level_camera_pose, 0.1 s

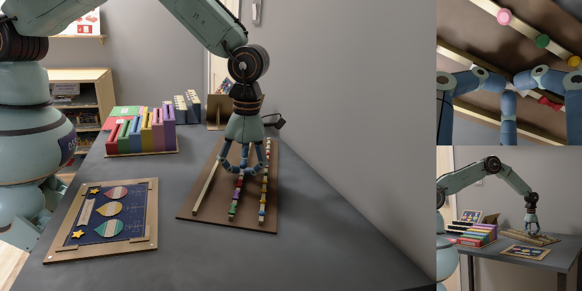R 64 317 571, 0 100 0, -20 0 -98, 12, tips 0 -13 132, 13 7 133, -13 7 133. Base. Camera 336, 1 40 92, 100 -2 0
R516579393500600500480500402012t500500500i500500500m500500500 B500500500

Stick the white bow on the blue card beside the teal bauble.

R516579393500600500480500402000t500501499i496498497m504498497
